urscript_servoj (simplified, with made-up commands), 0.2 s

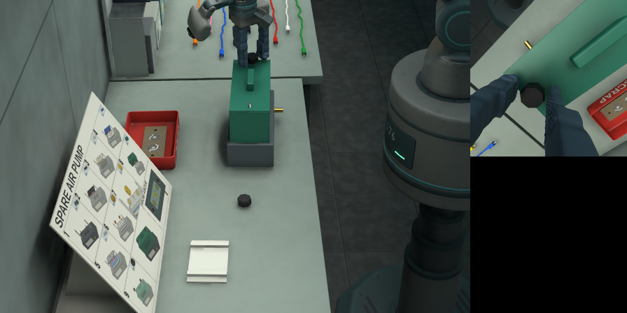R joints 29 27 111 0 41 47, 466 -246 177, -1 0 -100, 97 24 -1, 41. Torso joints 264. Camera 965 1348 1146, -22 -77 -60, -95 30 -2
servoj([0.5123, 0.4755, 1.9445, -0.0060, 0.7220, 0.8156])
rq_move(139)
set_torso([0.264])

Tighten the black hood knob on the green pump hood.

servoj([0.5007, 0.4584, 1.9750, -0.0090, 0.7065, 0.2979])
